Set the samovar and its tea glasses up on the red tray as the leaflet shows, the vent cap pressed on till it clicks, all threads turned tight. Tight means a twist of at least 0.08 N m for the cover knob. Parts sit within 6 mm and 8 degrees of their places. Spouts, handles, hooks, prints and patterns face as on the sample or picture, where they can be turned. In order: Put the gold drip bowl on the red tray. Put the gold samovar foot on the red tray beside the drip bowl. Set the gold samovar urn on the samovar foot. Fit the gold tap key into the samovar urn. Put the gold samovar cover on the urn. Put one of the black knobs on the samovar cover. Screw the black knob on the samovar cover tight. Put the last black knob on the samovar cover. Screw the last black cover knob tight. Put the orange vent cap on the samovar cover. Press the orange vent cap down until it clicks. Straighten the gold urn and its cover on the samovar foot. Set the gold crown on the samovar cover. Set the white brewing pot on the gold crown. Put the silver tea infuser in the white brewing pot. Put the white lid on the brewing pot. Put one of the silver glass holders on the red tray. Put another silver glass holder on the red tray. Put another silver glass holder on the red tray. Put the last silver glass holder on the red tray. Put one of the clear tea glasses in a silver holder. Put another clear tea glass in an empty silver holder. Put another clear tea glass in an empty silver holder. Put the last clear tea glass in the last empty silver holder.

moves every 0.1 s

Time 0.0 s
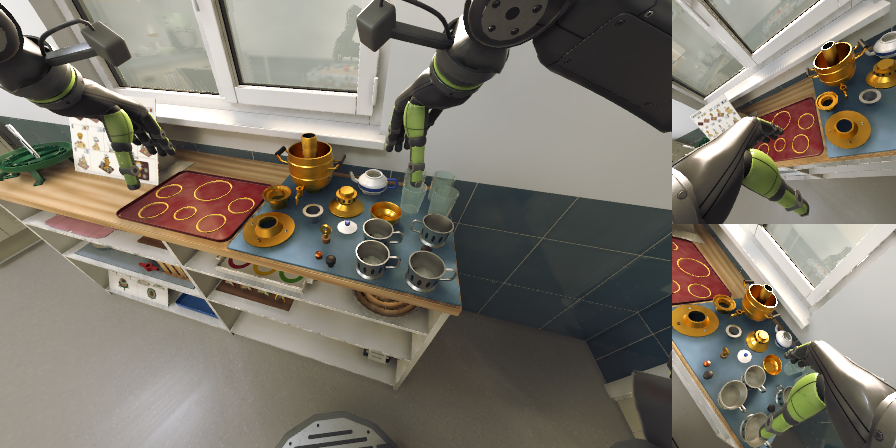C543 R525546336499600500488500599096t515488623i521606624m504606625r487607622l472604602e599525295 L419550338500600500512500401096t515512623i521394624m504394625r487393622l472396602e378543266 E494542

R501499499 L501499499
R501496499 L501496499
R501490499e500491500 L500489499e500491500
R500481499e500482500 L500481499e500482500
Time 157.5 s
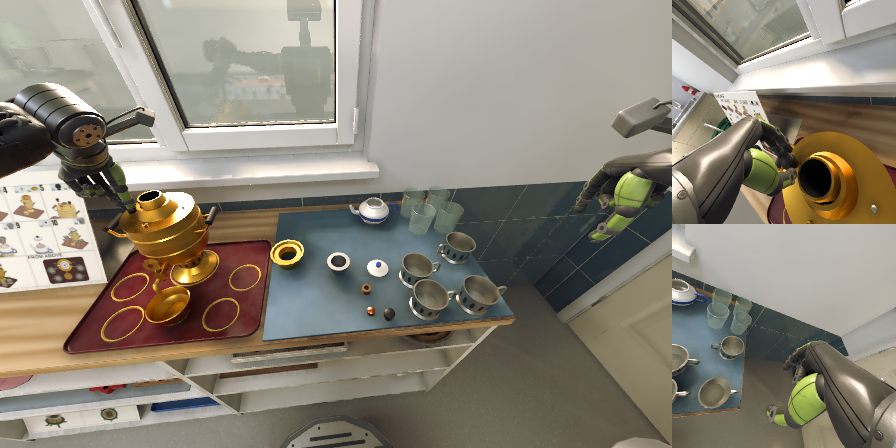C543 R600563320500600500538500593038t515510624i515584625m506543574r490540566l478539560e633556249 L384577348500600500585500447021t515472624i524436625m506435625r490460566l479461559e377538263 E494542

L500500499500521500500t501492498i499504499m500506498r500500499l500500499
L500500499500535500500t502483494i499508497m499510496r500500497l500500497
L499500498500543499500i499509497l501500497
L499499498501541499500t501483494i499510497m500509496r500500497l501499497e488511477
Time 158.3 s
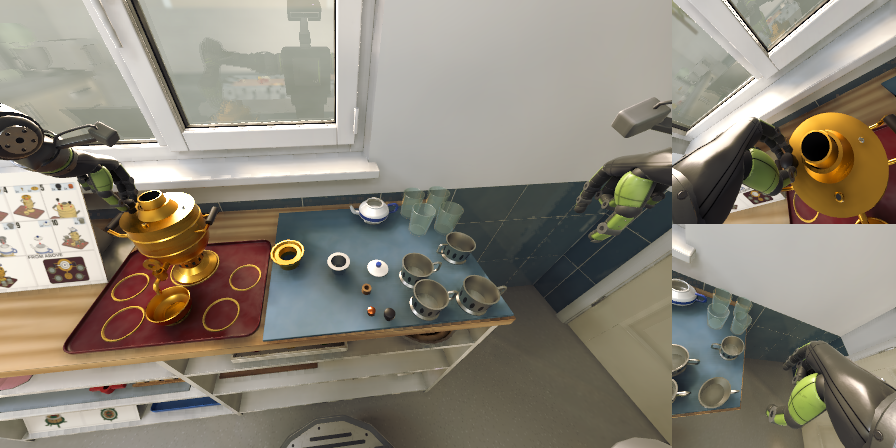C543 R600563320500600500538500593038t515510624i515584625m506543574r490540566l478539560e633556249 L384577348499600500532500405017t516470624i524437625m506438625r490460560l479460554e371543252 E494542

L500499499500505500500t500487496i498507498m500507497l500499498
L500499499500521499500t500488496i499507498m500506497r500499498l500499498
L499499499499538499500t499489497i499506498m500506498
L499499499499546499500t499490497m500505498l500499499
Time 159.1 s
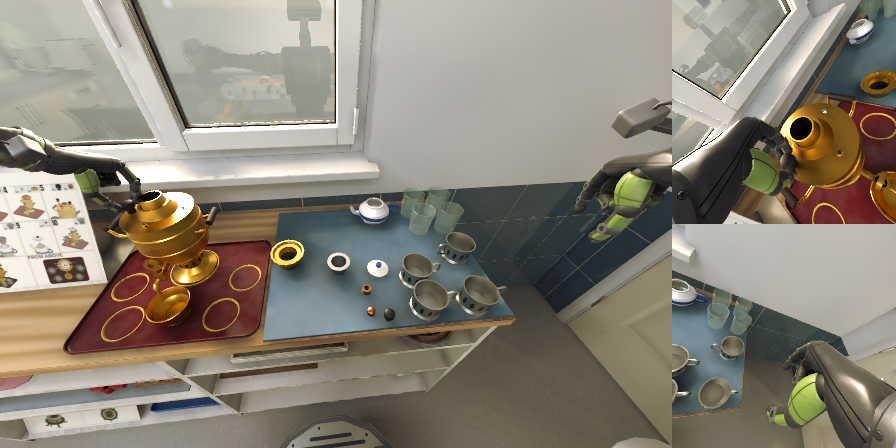C543 R600563320500600500538500593038t515510624i515584625m506543574r490540566l478539560e633556249 L384578348500600500464500407018t515470624i523437625m506438625r490458557l478459551e371546253 E494542

L500499499500500500500t500489497r500498499
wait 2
Lt500492498i500504499m500504499
L500499499500498500500t500498500i500501500m500501500
L500499499500493500500t500501500i500499500m500499500
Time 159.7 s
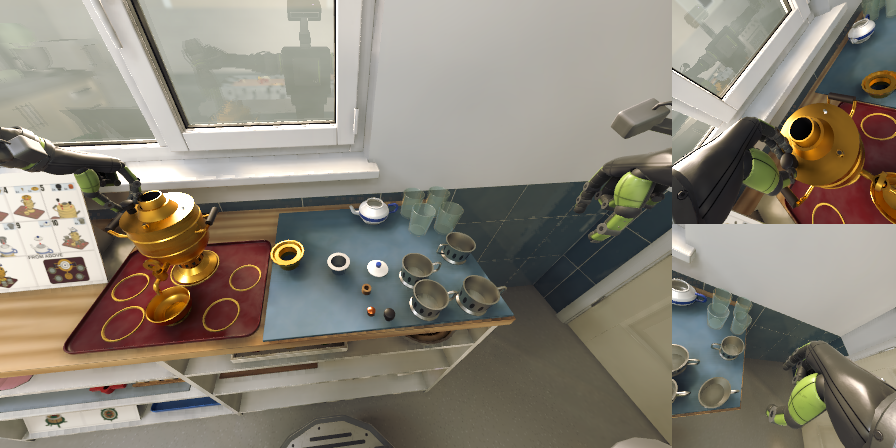C543 R600563320500600500538500593038t515510624i515584625m506543574r490540566l478539560e633556249 L384577348500600500466500406020t515471624i524436625m506437625r490457556l478459551e371546253 E494542

L500499499500487500500t500503500i500497500m500497500
L500499499500474500500i500497500
L501499499500461500500
L501499499500454501500m500497500r500501502l500501501e502490500
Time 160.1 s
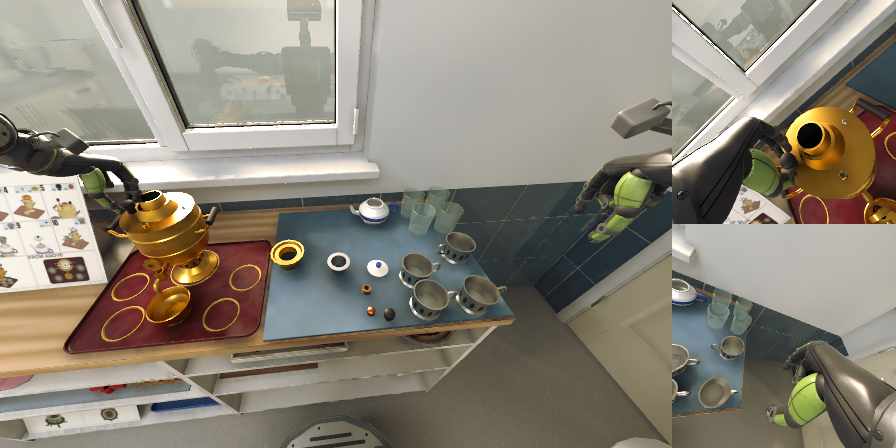C543 R600563320500600500538500593038t515510624i515584625m506543574r490540566l478539560e633556249 L384578348500600499510499401025t515474624i524433625m506434625r490457556l478459551e371545251 E494542

L501499500500452501500t500501500i500499500r500504504l500501503
L501499501500450500500r500503504
L501499501500446500500i500499500r500502504
L501499500500450501500r500499504l501502503e519484531
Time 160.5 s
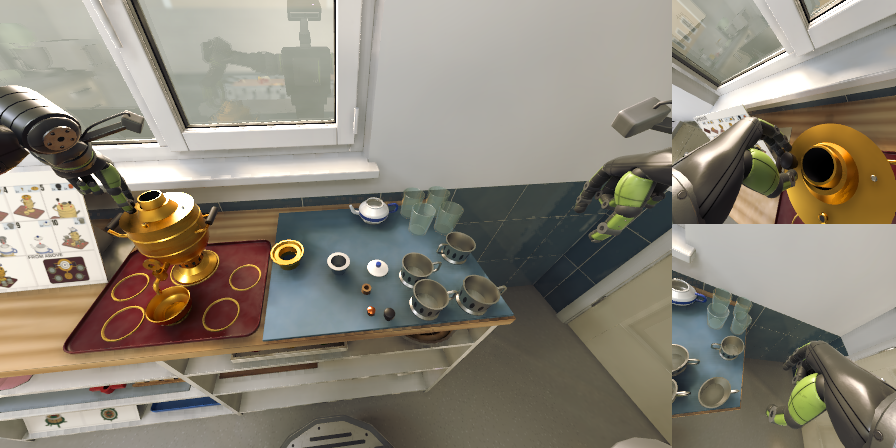C543 R600563320500600500538500593038t515510624i515584625m506543574r490540566l478539560e633556249 L384577348500600500575500434027t515474624i524432625m506432625r490460561l478460554e374540258 E494542

L501499500501470501500r500500504l501502503
L500499500500489500500r500499503l501501503
Lr500500502
Lr500500502l500500502
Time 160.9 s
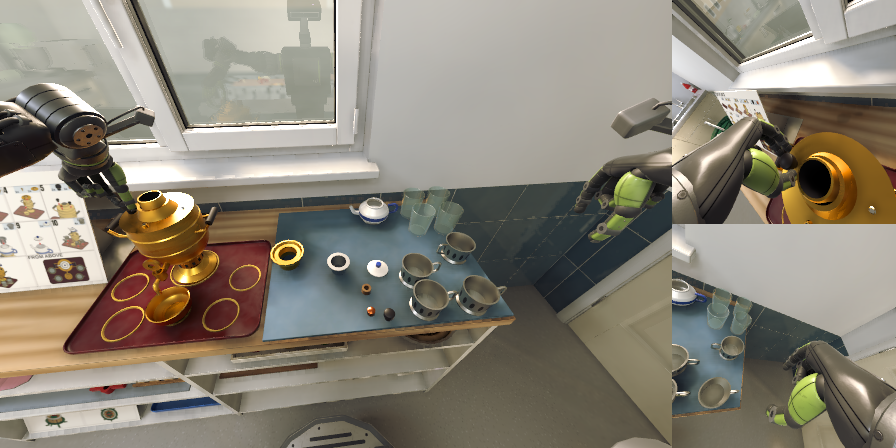C543 R600563320500600500538500593038t515510624i515584625m506543574r490540566l478539560e633556249 L384577348500600500586500449028t515474624i524432625m506432625r490460565l479461558e378537263 E494542

L500499499500501500500t500496500i500505500m500505500l500500502
L500499499500502500500
L500500499500502500500i500505500m500505500
L500500499500503500500t500501500i500501500m500501500
